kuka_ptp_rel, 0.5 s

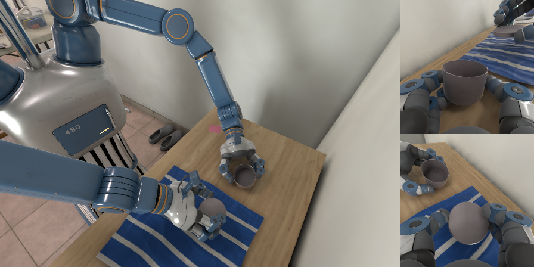R joints 13 79 28 72 125 3 -114, 678 50 75, 57 59 -57, 79 -59 17, 53, tips 0 -39 116, 15 31 116, -15 43 117. L joints 33 82 10 58 79 47 -67, 678 207 29, 70 -66 -27, -70 -70 -13, 47, tips 0 36 116, 15 -42 118, -16 -26 114. Torso joints 254. Camera 785 -110 538, -45 52 -73, 76 65 0

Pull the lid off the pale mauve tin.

R: PTP_REL {A1 3.10, A2 -0.43, A3 -0.57, A4 1.72, A5 -1.47, A6 1.75, A7 0.68}
R: GRIP(38.2)
L: PTP_REL {A1 0.00, A2 -0.21, A3 0.22, A4 0.65, A5 0.29, A6 -1.09, A7 -1.27}
L: GRIP(50.6)
L: SET_thumb({thumb_x 0.0, thumb_y 6.3, thumb_z -0.2})
L: SET_index({index_x 4.7, index_y -14.5, index_z 2.2})
L: SET_middle({middle_x -4.1, middle_y 0.2, middle_z -0.4})
